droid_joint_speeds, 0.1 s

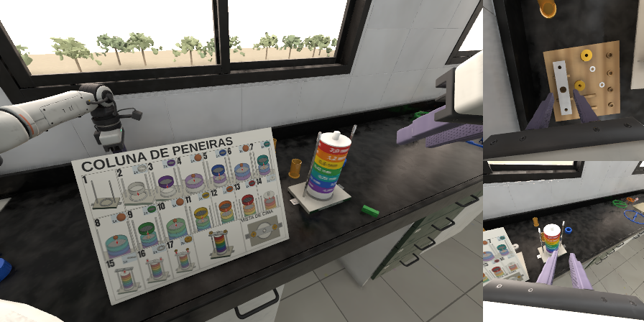R joints 129 41 -93 117 -98 76 68, 511 -102 1227, 73 16 -67, 21 -98 0, 30. L joints 100 69 -102 54 -85 90 -55, 460 623 959, 0 -1 -100, -63 -78 1, 49. Torso joints 378. Base. Head 25 34. Camera 150 38 1365, 75 35 -57, 43 -90 0

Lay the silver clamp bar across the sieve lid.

[0.00, 0.00, 0.00, 0.00, 0.00, 0.00, 0.00, 0.77, -0.01, -0.01, 0.00, -0.04, 0.01, 0.00, -0.03, 0.65, 0.000, 0.000, 0.000, 0.00, 0.00, 0.00]
